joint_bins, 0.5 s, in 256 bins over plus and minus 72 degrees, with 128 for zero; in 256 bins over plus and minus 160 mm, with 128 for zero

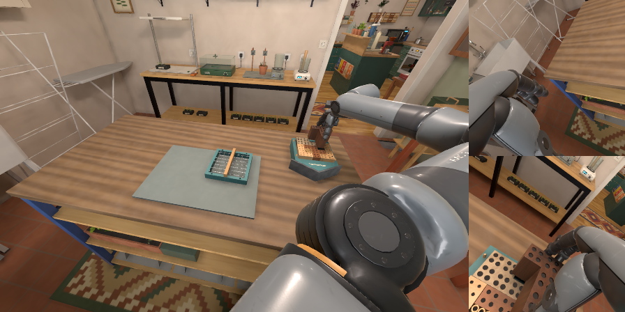R joints 103 135 -121 90 86 -44 33, 322 -772 150, 8 6 -99, 59 -81 0, 84, tips 17 -4 125, 28 97 125, 6 97 125, -14 43 57. L joints 44 70 -9 125 68 -101 48, 535 283 308, 0 0 -100, -100 0 0, 96, tips 17 13 122, 29 -106 123, 6 -107 125, -18 -107 121. Torso joints 633. Base. Head -42 40. Camera 112 -37 540, 56 -52 -64, -67 -74 1

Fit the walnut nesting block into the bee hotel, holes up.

129 127 126 125 131 130 123 183 127 128 127 129 128 127 128 128 128 128 128 128 128 128 128 128 128 128 128 255 128 128 128 128 128 128 128 128 128 128 128 128 128 128 128 128 128 128
